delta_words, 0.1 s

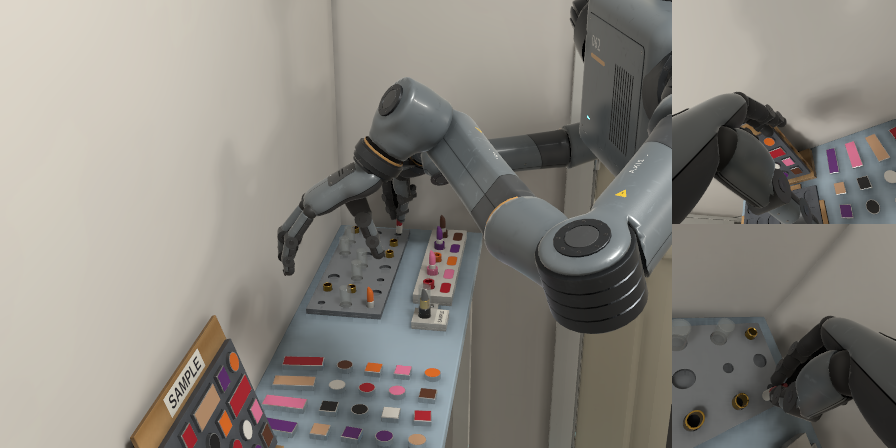R 94 762 1690, 0 100 0, -46 0 89, 1, tips 17 38 123, 24 54 124, 6 57 124, -13 40 66. L -27 547 1094, 0 100 0, 100 0 6, 96, tips 17 13 122, 29 -106 123, 6 -107 125, -18 -107 121. Base. Camera 821, -2 42 91, 100 4 0

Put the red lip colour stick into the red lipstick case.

R right 8 up 12 near 52 tipaway 0 close 1t501511497i500496499m500495498r500500498 L near 1 tipaway 0 B500500500
